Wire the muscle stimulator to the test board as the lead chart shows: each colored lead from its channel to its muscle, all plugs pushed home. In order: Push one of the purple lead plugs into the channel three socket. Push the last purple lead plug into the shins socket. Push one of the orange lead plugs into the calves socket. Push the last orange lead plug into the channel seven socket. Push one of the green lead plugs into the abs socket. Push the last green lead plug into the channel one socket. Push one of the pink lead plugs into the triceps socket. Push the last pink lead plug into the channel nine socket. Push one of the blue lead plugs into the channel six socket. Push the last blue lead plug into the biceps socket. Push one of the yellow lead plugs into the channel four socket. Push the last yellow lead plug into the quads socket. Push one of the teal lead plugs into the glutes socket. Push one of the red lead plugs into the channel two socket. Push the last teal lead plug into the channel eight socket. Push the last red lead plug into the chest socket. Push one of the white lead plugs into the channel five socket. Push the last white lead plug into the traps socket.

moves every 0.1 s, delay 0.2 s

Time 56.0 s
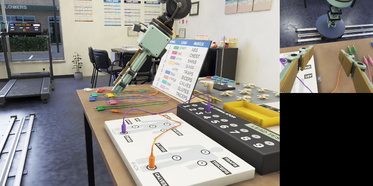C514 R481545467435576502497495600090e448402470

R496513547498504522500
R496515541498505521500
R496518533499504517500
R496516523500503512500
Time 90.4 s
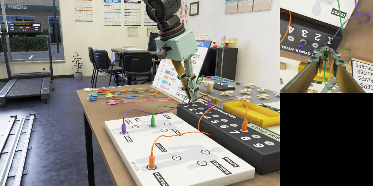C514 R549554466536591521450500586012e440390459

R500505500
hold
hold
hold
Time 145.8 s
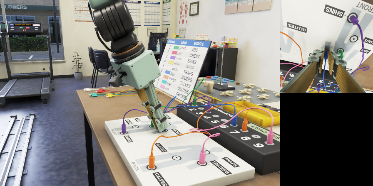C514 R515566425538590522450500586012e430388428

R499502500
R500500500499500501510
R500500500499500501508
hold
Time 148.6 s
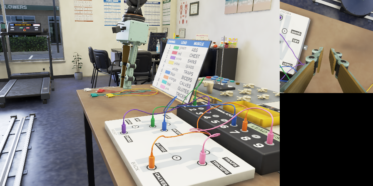C514 R484548489482598489451501587021e427372491

R483509557492500517500
R483510557493500516503
R483510557493501516500
R483511556493501517500
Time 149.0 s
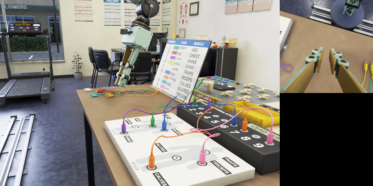C514 R477551512461589477451501587022e435386512

R483512556492501517500
R483513556492501517500
R483515554493501517500
R485518548493501516500
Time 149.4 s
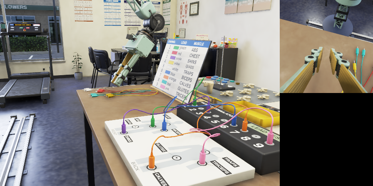C514 R471554535443576467452502587024e441407532

R487519538494501515500
R490519530495501512500
R493517519498501508500
R495513511
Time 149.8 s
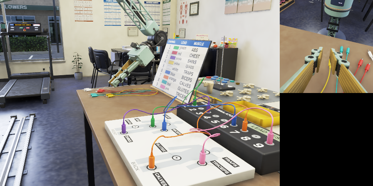C514 R467560550432562461451502587024e444426544

R497508504501502502500
R499504501
hold
hold
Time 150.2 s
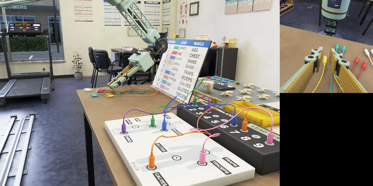C514 R465565554428557461452501588024e446439548

R500506500500500500497
R500513500500500500500
R500519500500501500500
R500521499
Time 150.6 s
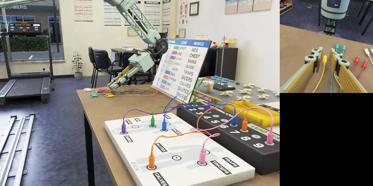C514 R465567554428557461453500588024e447440548

R500518499
R500512500
hold
R499502500
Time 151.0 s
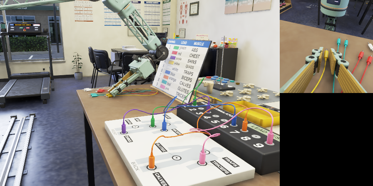C514 R465574554427557462453500588021e448446548

hold
R500500500
hold
R500500500500500500479
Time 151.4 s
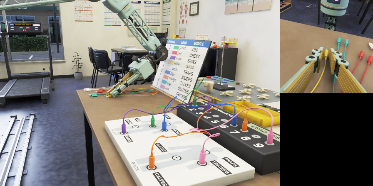C514 R465575554428557462453500588021e448446548

R500500500
hold
hold
hold
hold
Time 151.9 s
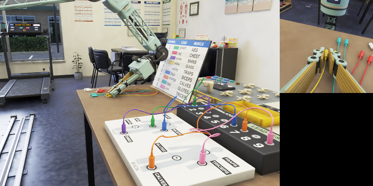C514 R465575554428557462453500588013e448446548

R501493499
R502483498
R504469496501500499500
R507457493502500498500
R510450489504500495500
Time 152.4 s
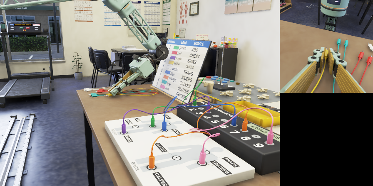C514 R465570553428557462453500588012e447441547

R512448486505499492500
R516450480506499490500
R521453475507498489500
R527460468508498488500
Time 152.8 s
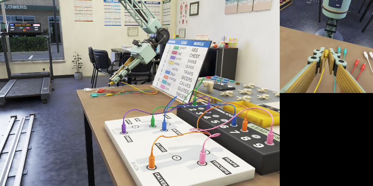C514 R469550548433566465453499588012e442416539

R530467465508498488500
R533477462508498488500
R534485461508498487500
R535491459507498487500
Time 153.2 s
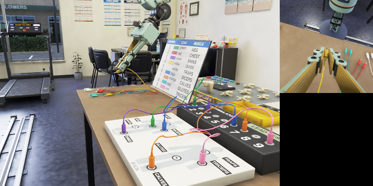C514 R481535535446579473451496587012e437395524

R534494459507498486500
R535495458508498486500
R534495458508498486500
R534496458508498486500
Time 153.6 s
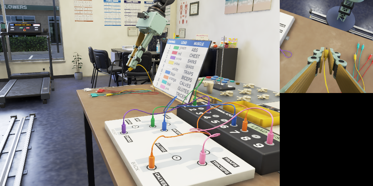C514 R495531518460590481448495585012e435385509

R534497458508498485500
R534497458508498485500
R534497458508498485500
R534498458508499486500
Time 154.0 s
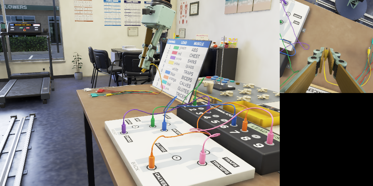C514 R509530500477597492445494583012e432378493

R534499458508499486500
R535499458508499486500
R534499457508498486500
R534499457508498485500
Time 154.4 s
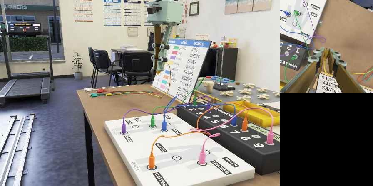C514 R523529483495600503442494581012e431376478

R534500457509499485500
R534500457509499485500
R534501457509499486500
R534503458509499486500
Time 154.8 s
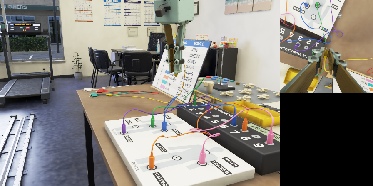C514 R536529465512598515440496580012e431377462

R534507458509499486500
R533513459509499485500
R532519460509499485500
R527529467508499486500
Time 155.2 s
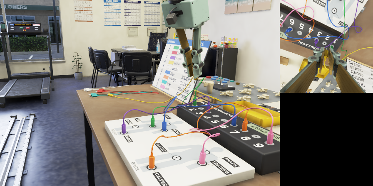C514 R550530448528592526437497578012e434385446

R518536476507500488500
R510537488505501491500
R504532496502501494500
R501524500
